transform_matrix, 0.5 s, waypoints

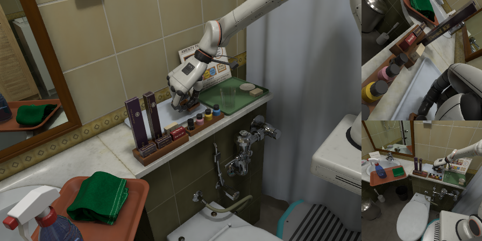R 636 254 26, 26 -5 -96, 16 99 -1, 0, tips 24 56 154, 27 76 157, 9 64 89, -15 61 80, -31 59 72. Base. Camera -34 878 577, 63 -55 -55, -71 -69 -12
matrix: -0.952 0.163 0.261 0.636 0.155 0.987 -0.051 0.254 -0.266 -0.008 -0.964 0.026; gripper: 0.000; thumb: 0.024 0.056 0.154; index: 0.027 0.076 0.157; middle: 0.009 0.064 0.089; ring: -0.015 0.061 0.080; little: -0.031 0.059 0.072
base: 0.000 0.000 0.000

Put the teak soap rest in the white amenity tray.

matrix: -0.950 0.163 0.268 0.636 0.157 0.987 -0.044 0.257 -0.271 0.001 -0.963 0.011; gripper: 0.001; thumb: 0.025 0.059 0.152; index: 0.027 0.074 0.155; ring: -0.015 0.061 0.079; little: -0.030 0.060 0.073
